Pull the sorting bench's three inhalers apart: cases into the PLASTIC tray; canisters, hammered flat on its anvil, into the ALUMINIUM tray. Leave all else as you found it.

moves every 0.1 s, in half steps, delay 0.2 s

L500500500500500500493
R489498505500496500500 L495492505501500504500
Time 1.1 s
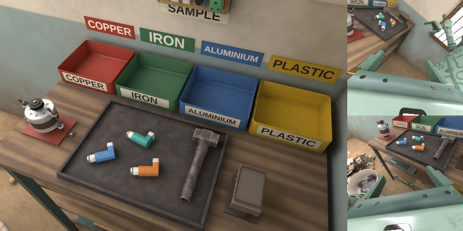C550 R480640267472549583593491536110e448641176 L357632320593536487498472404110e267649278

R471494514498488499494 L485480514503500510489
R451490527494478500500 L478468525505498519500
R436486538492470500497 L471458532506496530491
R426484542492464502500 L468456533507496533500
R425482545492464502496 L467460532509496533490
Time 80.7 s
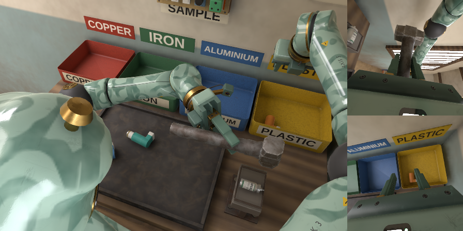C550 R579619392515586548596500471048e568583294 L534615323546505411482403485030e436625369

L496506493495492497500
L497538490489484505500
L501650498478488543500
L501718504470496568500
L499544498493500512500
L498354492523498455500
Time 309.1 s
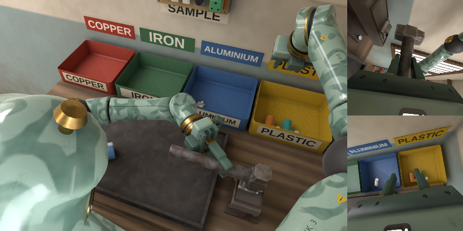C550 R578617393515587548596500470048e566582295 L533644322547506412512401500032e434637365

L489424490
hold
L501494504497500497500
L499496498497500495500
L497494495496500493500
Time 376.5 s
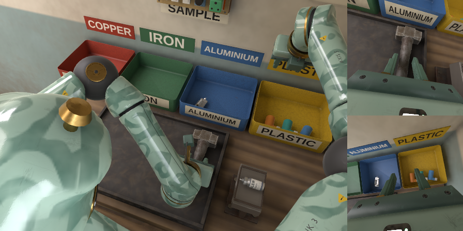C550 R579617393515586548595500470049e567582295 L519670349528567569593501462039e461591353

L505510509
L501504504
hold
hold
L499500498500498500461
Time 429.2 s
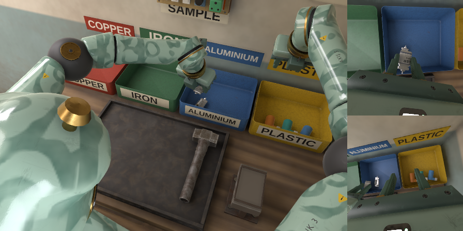C550 R578617393515586548595500470049e567582295 L526655407525591534581500441031e445588365

L498550501
L499544498
L499532498500500500500
L500520500500498500512
L500510500
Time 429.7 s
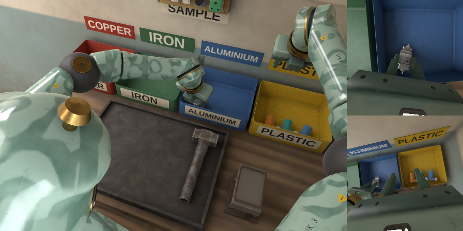C550 R579617393515586548595500470049e567582295 L526670408525591534581500441031e447598366

hold
L498498499
hold
hold
hold
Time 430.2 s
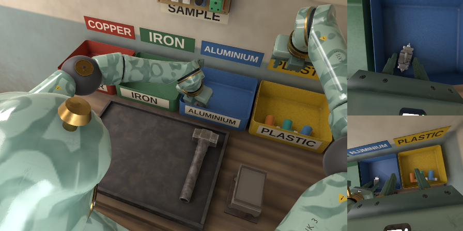C550 R579617393515586548595500470049e567582295 L526672408524591534581500442043e448600365

L499476498
L499452496e494464500
L494426493500502500500e488446501
L493410488501502498504e480434501
L488416470507506494500e460426505
L481434453510510491509
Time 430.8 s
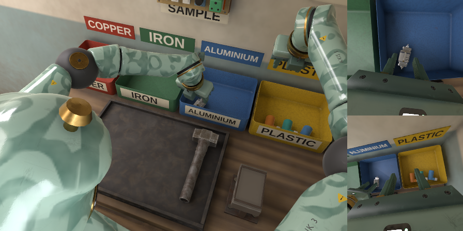C550 R579617393515586548595500470049e567583295 L526663408525591534581500441043e446593366

L465432464508510492500
L452420482505510495510
L448412485504514493500
L451414480506518492504
L464430483509514494500
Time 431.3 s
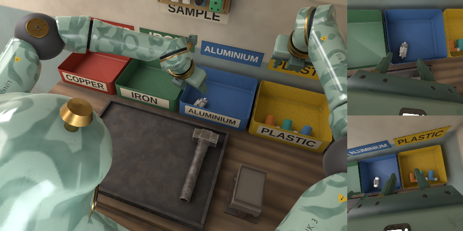C550 R579617393515586548595500470049e567583295 L518642400533586538576499435066e431574367

L480448489507510496500
L492472494
hold
L500498500500500500500
hold
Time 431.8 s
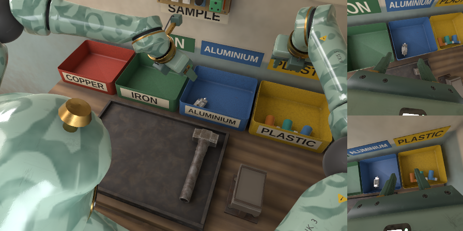C550 R579617393515586548595500470049e567583295 L510626397542582539569500427070e417564366

hold
hold
hold
hold
hold
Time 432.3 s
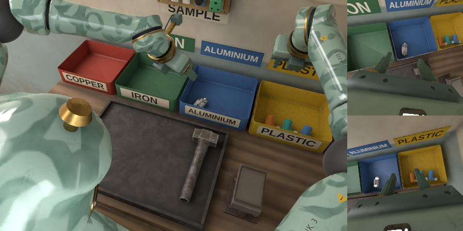C550 R579617393515586548595500470049e567582295 L510626397542582539569500427070e417564366

hold
hold
hold
hold
hold
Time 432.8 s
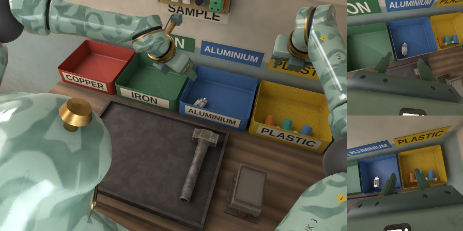C550 R579617393515586548595500470049e567582295 L510626397542582539569500427070e417564366

done
